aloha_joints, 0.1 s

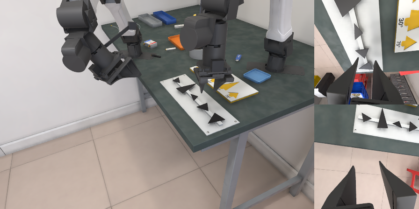R joints 13 36 71 86 66 34, 374 -135 101, -29 36 -89, 45 87 21, 56. L joints 31 18 95 59 97 53, 360 104 67, 18 4 -98, -38 92 -4, 36. Camera 918 199 446, -72 -34 -61, -37 92 -9
[0.540, 0.313, 1.660, 1.031, 1.697, 0.930, 0.48, 0.220, 0.624, 1.239, 1.502, 1.147, 0.601, 0.75]

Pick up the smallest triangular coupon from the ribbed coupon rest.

[0.625, 0.299, 1.720, 0.961, 1.711, 1.073, 0.48, 0.254, 0.637, 1.258, 1.494, 1.084, 0.690, 0.75]
